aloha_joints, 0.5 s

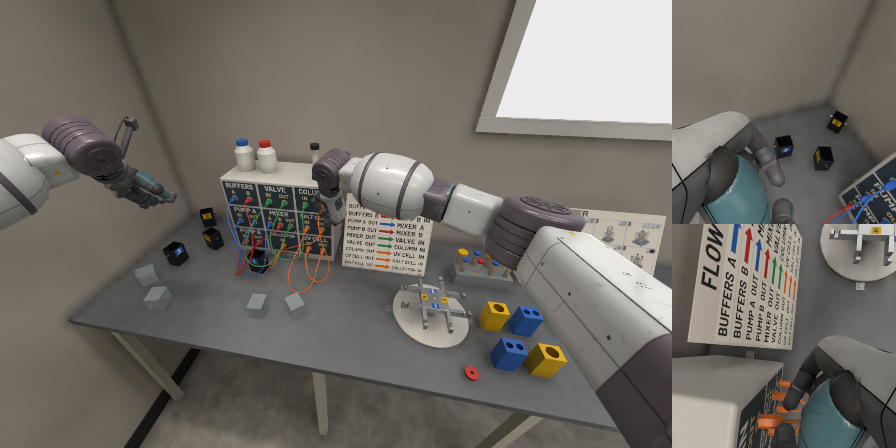R joints 92 23 -81 77 -114 76 4, 892 2 1065, 63 52 -57, -27 -54 -79, 7, tips 25 39 133, 26 78 136, 8 54 92. L joints 101 67 -82 100 -117 75 -62, 781 423 1186, 38 -45 -81, -37 -88 31, 6, tips 24 -39 133, 26 -77 135, 9 -54 93. Torso joints 541. Base. Camera 152 -5 1536, 81 -6 -58, -7 -100 0
[1.759, 1.165, -1.439, 1.752, -2.037, 1.303, -1.080, 0.05, 0.024, -0.039, 0.133, 0.026, -0.077, 0.135, 0.009, -0.054, 0.093, 1.608, 0.406, -1.417, 1.345, -1.985, 1.321, 0.078, 0.06, 0.025, 0.039, 0.133, 0.026, 0.078, 0.136, 0.008, 0.054, 0.092, 0.541, 0.000, 0.000, 0.000]

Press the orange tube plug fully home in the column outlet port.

[1.759, 1.165, -1.439, 1.750, -2.036, 1.301, -1.081, 0.05, 0.024, -0.039, 0.133, 0.026, -0.077, 0.135, 0.009, -0.054, 0.093, 1.605, 0.398, -1.419, 1.338, -1.991, 1.318, 0.082, 0.04, 0.024, 0.041, 0.133, 0.027, 0.074, 0.136, 0.008, 0.054, 0.093, 0.541, 0.000, 0.000, -0.001]
